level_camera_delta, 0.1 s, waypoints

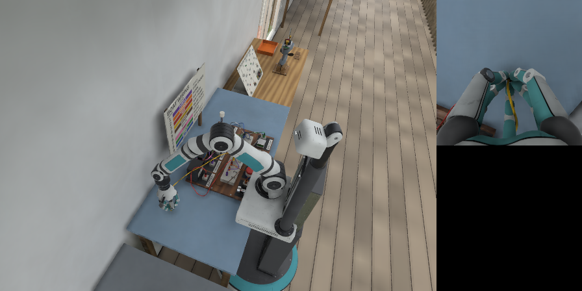R -205 1349 719, 15 96 -23, -51 27 81, 11, tips 0 -15 147, 14 -4 146, 7 11 146, -6 11 146, -13 -5 146. Base. Camera 2196, 3 76 65, 100 -4 0

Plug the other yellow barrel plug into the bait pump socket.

R500501500489500494500t500501500i500500500m500501500r500501500l500500500 B500500500
